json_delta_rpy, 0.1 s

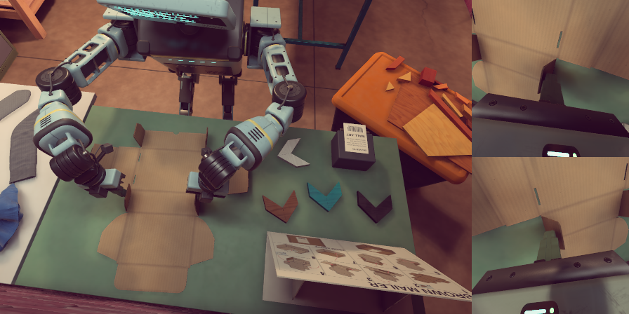R 664 -163 63, -1 27 -96, 0 96 27, 0. L 658 80 65, 1 -27 -96, -1 96 -27, 0. Base. Camera 946 189 899, -46 -1 -89, -7 100 2

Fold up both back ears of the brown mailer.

{"right": {"position": {"x": -0.6, "y": 12.1, "z": -7.1}}, "left": {"position": {"x": -0.1, "y": -13.1, "z": -6.7}}}
